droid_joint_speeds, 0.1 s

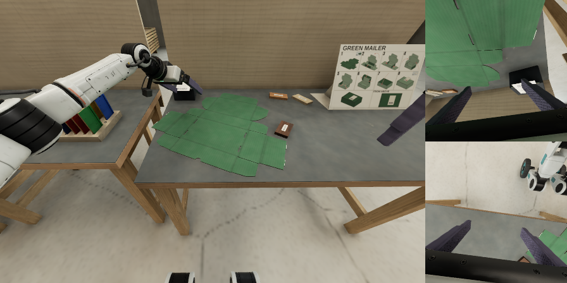R joints -10 117 19 92 117 -96 11, 391 -476 955, 0 0 -100, 0 100 0, 128. L joints 88 21 -74 50 -97 53 5, 777 112 899, 62 -40 -68, 42 90 -14, 128. Torso joints 207. Base. Head 0 44. Camera 152 0 1180, 72 0 -70, -1 -100 0

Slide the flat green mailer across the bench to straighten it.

[0.01, -0.01, -0.01, 0.02, -0.01, 0.00, 0.01, 0.00, -0.07, 0.03, 0.09, 0.06, -0.39, 0.09, -0.05, 0.00, 0.004, 0.000, 0.000, 0.00, 0.00, 0.00]
